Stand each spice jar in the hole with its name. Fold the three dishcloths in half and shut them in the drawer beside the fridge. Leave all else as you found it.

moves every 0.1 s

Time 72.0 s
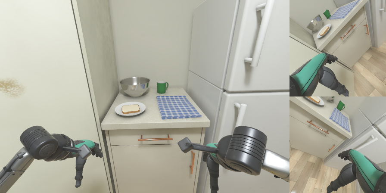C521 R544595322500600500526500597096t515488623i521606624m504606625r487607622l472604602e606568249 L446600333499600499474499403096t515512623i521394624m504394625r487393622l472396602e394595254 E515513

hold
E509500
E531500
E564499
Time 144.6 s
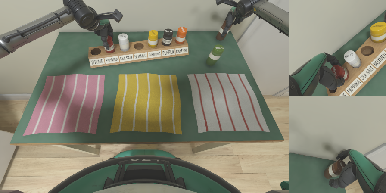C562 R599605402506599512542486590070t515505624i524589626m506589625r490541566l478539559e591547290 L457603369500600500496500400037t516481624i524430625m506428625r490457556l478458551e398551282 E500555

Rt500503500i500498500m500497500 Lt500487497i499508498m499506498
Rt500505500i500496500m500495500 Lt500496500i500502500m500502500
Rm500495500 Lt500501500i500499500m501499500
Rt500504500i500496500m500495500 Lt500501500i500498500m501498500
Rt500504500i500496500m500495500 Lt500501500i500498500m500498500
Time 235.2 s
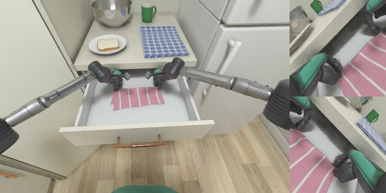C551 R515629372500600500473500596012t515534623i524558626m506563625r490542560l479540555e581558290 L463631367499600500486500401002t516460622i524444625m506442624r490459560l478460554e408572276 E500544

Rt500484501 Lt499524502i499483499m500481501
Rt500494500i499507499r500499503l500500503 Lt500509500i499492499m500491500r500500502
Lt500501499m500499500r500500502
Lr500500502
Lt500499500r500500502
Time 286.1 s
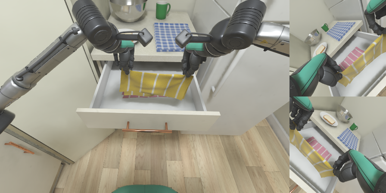C551 R535575337500600501485499599000t517537623i523549624m507546625r490543556l478542551e614538269 L484577340501600500474500403000t515466623i521453624m503456624r487453622l473451609e408564282 E500544

hold
hold
hold
hold
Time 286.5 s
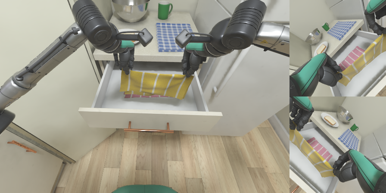C551 R535575337500600501485499599000t517537623i523549624m507546625r490543556l478542551e613538270 L484577340500600500474500403000t515466623i521453624m503456624r487453622l473451609e407564282 E500544

hold
hold
hold
hold
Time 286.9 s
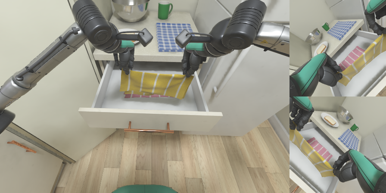C551 R535575337500600501485499599000t517537623i523549624m507546625r490543556l478542551e613538269 L484577340500600500474500403000t515466623i521453624m503456624r487453622l473451609e408564282 E500544

hold
hold
hold
hold
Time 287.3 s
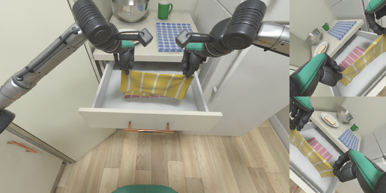C551 R535575337500600501485499599000t517537623i523549624m507546625r490543556l478542551e613538269 L484577340500600500474500403000t515466623i521453624m503456624r487453622l473451609e408564282 E500544

hold
hold
hold
R499503499 L499503498
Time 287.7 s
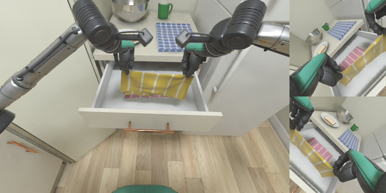C551 R535575337500600501485499599000t517537623i523549624m507546625r490543556l478542551e613538269 L484577340500600500474500403000t515466623i521453624m503456624r487453622l473451609e408564282 E500544

R497507497 L498507497
R496511495500499500500 L496510495
R495513495 L495513493500499500500
R494515495 L495515492
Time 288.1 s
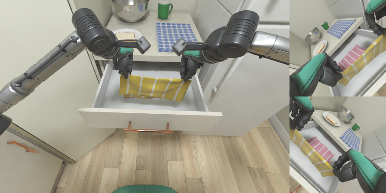C551 R533580336500600501484499599000t517537623i523549624m507546625r490543556l478542551e613540269 L482581338500600500474500403000t515466623i521453624m503456624r487453622l473451609e405566279 E500544

R493517493500499500500 L494517492
R493518493 L494518492
R493518494500499500500 L494517492500499500500
R494519494 L495517493
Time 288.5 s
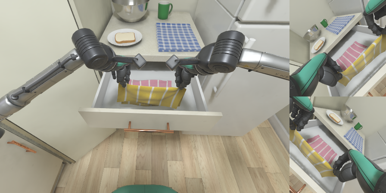C551 R530588333500600501483499599000t517537623i523549624m507546625r490543556l478542551e612543270 L480589335500600500475500403000t515466623i521453624m503456624r487453622l473451609e402569274 E500544

R496518495 L496518495
R498519497 L497519497
R499519499500499500500 L499520498
R499520500 L500520500
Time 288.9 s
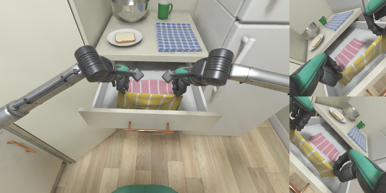C551 R529596331500600500483500598000t517537623i523549624m507546625r490543556l478542551e612546270 L478598333500600500476500403000t515466623i521453624m503456624r487453622l473451609e400572270 E500544

R500519502 L500518502
R500517506 L500517506
R500515510 L500515510
R501514513 L500514513
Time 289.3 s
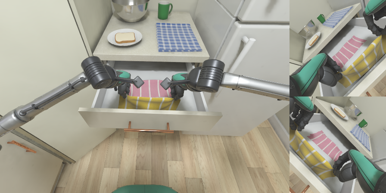C551 R529604334500600500482500598000t517537623i523549624m507546625r490543556l478542551e610549270 L478605336500600500476500403000t515466623i521453624m503456624r487453622l473451609e400574269 E500544

R501512515 L500512515
R501511516 L501511516500499500500
R501511516 L501511516e506500506
R501511516 L501511516
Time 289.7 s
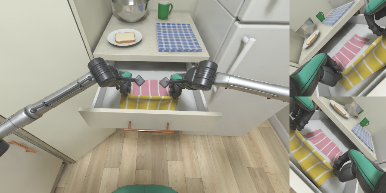C551 R529609341500600500482500598000t517537623i523549624m507546625r490543556l478542551e608551273 L479611342500600500476500403000t515466623i521453624m503456624r487453622l473451609e403575271 E500544

R500511516 L501511517
R500511516 L500511517
R501512516 L500511516
R501512517 L501511516
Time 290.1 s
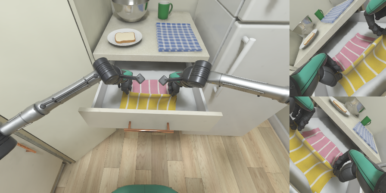C551 R530614348500600500482500598000t517537623i523549624m507546625r490543556l478542551e605553275 L479616350500600500476500403000t515466623i521453624m503456624r487453622l473451609e407575273 E500544

R501512516 L501512516
R501511516 L501512516
R501512516 L500512516
R500512515 L500512515
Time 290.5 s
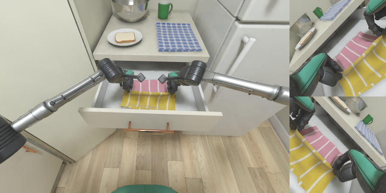C551 R530620355500600500482500598000t517537623i523549624m507546625r490543556l478542551e601555278 L479621357500600500476500403000t515466623i521453624m503456624r487453622l473451609e411576275 E500544

R501513515 L501512515
R501512514 L501511514
R501510512 L500510512
R500508509 L500508509
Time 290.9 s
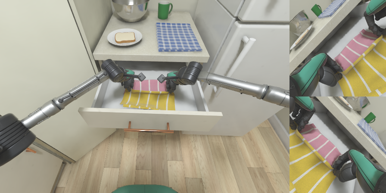C551 R530625361500600500482500598000t517537623i523549624m507546625r490543556l478542551e597557281 L479627363500600500476500403000t515466623i521453624m503456624r487453622l473451609e415577277 E500544

R500505506 L500505506
R500502503 L500502503
L500500501
hold
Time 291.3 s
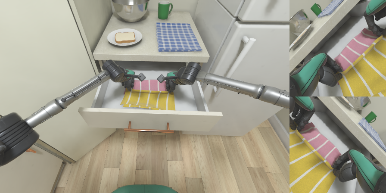C551 R530627363500600500482500598000t517537623i523549624m507546625r490543556l478542551e596558281 L479628365500600500476500403000t515466623i521453624m503456624r487453622l473451609e417577278 E500544

hold
R500499501 L500499501t505465483
R500498502t500509497i499500500m499500498r500499502l501499501 L500497502t504475489i498510495m501500499r499493501l498494501
R500497502t499493501i501515502m500516501r500497504l500500503 L500496502t501497498i500487502m499484502r499481501l497485502
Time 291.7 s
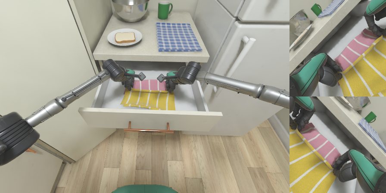C551 R530626364500600500482500598000t517538623i523551625m507547624r490542557l478541552e595558281 L479627365500600500476500403000t514465623i519452625m503454624r487450622l472448610e417577278 E500544

R500497502t498481501i501521501m501525501r500498508l501498504 L500497502t501515501i501471502m500470502r499473501l499473501
Rt498476502i501525501m500525501r500499505l501498507 Lt501521502i503474501m501471501r500476499l501476499
Rt499483501i500517500m499520500r500500503 L500499500t500521502i502482499m502482500r501487499
Rt500493500m499510500r500500502l500499504 Lt500509501i500492499m501492500r501493499l502493498
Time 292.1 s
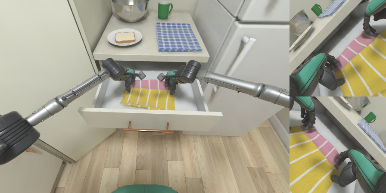C551 R530626364500600500482500598045t515516624i524576626m507575625r490540563l479539559e595558282 L479627366500600500476500403044t515483624i521425626m504424625r487424622l472422609e417576279 E500544

Rr500500502
Rr500500502 Li500498500
Rr500500502 Ll500499500
hold
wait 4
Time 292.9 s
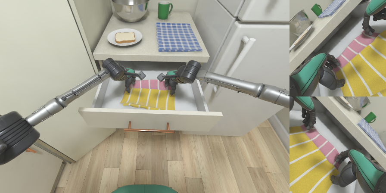C551 R530626364500600500482500598047t515516624i524578626m507578625r490540566l479539560e595558282 L479627366500600500476500403047t515484625i521422625m504422626r487422622l473419609e417576279 E500544

R500493501 L500492501
R500486501 L500484501
R501479502 L499476501
R501475501 L498472500e494489505
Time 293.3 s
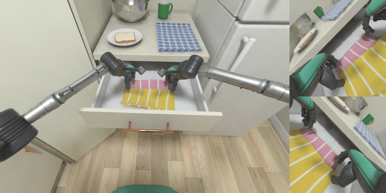C551 R530619365500600501482499598047t515516624i524578626m507578625r490540566l479539560e596556282 L479619366500600500476500403047t515484625i521422625m504422626r487422622l473419609e416575279 E500544

R503472497 L493470495
R505472492 L487472487
R508473485 L481474481
R510475480499499500500 L479476478500499500500
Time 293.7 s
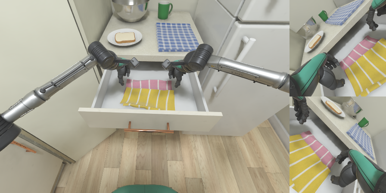C551 R533607360500600501482499598047t515516624i524578626m507578625r490540566l479539560e601551280 L473607360500600501477501403047t515484625i521422625m504422626r487422622l473419609e409571278 E500544

R511476478 L478477477
R512477478499499500500 L478477476499499500500
R512477478 L477477476
R512477477499499500500 L477478476499499500500
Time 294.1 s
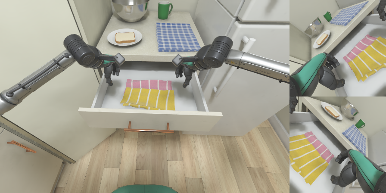C551 R538597351500600500481500598047t515516624i524578626m507578625r490540566l479539560e609546273 L463597350500600501478501402047t515484625i521422625m504422626r487422622l473419609e397568271 E500544

R512477477 L477478476
R512477478500499500500 L478477477
R511479480500498500500 L479479479499499500500
R509482482 L482482481e481484485
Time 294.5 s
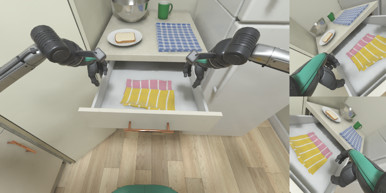C551 R543588342500600501479499598047t515516624i524578626m507578625r490540566l479539560e616542265 L454588341500600501479501402047t515484625i521422625m504422626r487422622l473419609e388562263 E500544

R507485486 L486486485
R505489490 L490489490
R503494495 L495495494
L498498498
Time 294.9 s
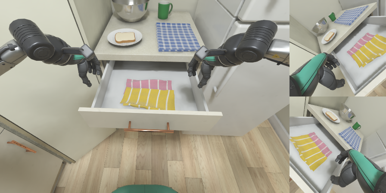C551 R545584338500600500479500598047t515516624i524578626m507578625r490540566l479539560e619539261 L451584337500600500480500402047t515484625i521422625m504422626r487422622l473419609e383558259 E500544

hold
R500500500
L500500500
B500499499
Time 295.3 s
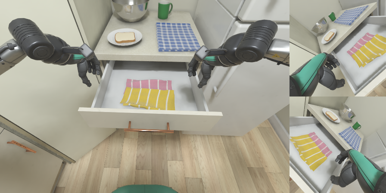C551 R545584338500600500479500598047t515516624i524578626m507578625r490540566l479539560e619539261 L450584337500600500480500402047t515484625i521422625m504422626r487422622l473419609e383558259 E500544

B499496496
B497493493
B496490490
R502500499500500500500 B496487488
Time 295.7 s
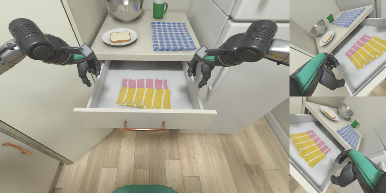C551 R545584338500600500479500598047t515516624i524578626m507578625r490540566l479539560e618539261 L450584337500600500480500402047t515484625i521422625m504422626r487422622l473419609e382558259 E500544

B495484485
B494482482
B493479479
B492476477
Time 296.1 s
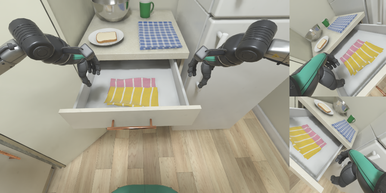C551 R546584338500600500479500598047t515516624i524578626m507578625r490540566l479539560e617539262 L451584337500600500480500402047t515484625i521422625m504422626r487422622l473419609e382558258 E500544

B491474474
B490472471
B489469469
B488466467
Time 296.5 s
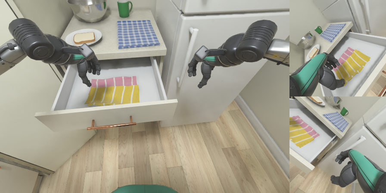C551 R546584338500600500479500598047t515516624i524578626m507578625r490540566l479539560e616539263 L451584337500600500480500402047t515484625i521422625m504422626r487422622l473419609e381558258 E500544

B487464465
B487462463
B486460460
B485458458
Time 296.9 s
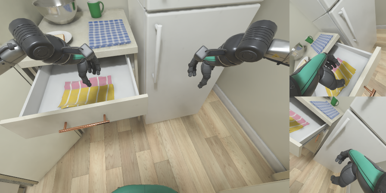C551 R546584338500600500479500598047t515516624i524578626m507578625r490540566l479539560e616539263 L450584337500600500480500402047t515484625i521422625m504422626r487422622l473419609e380558258 E500544

B484456457
B483454455
B482453453
B482452452
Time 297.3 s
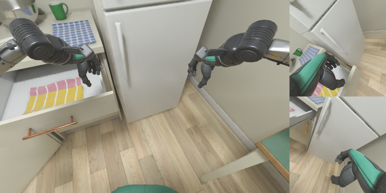C551 R545584338500600500479500598047t515516624i524578626m507578625r490540566l479539560e615539263 L450584337500600500480500402047t515484625i521422625m504422626r487422622l473419609e379558258 E500544

B482450451
B481449449
B481448448
B481447447
